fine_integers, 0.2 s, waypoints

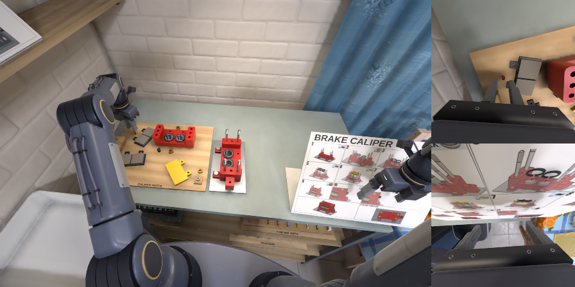R 382 -418 962, 0 0 -100, 12 -99 0, 100. L 570 514 880, 0 0 -100, -20 -98 0, 24. Base. Head 12 50. Camera 48 16 1501, 62 13 -77, 20 -98 0
38249,-41816,96240,31312,1886,40,9995,57037,51410,88026,31211,-3226,-32,2443,0,0,0,2032,8781

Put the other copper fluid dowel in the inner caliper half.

38249,-41833,96233,31315,1885,38,9995,57055,51363,87693,31227,-3188,-11,2443,0,0,0,2034,8780
